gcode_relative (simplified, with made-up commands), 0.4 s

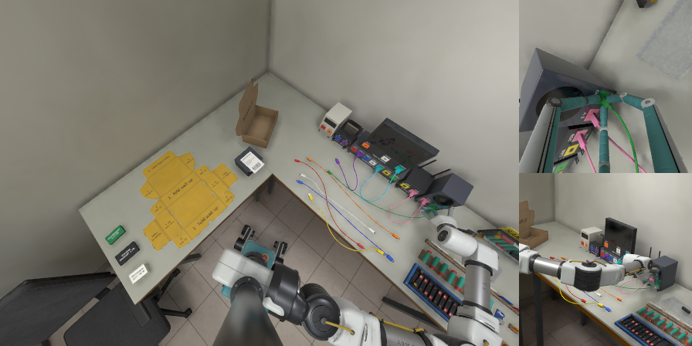R 665 -712 47, 69 -27 -67, -62 24 -74, 14, tips 0 -18 199, 11 2 198, -10 2 198. Base. Camera 163 12 929, 34 16 -93, 42 -91 -1

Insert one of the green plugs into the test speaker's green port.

G91 G1 X-29.0 Y37.4 Z12.1 A-0.2 B2.0 C3.2 S15.3
M100 (thumb) 0.0 5.5 0.5
M100 (index) 4.7 5.4 3.5
M100 (middle) -8.2 5.9 4.7
M100 (base) 0.1 0.3 0.0
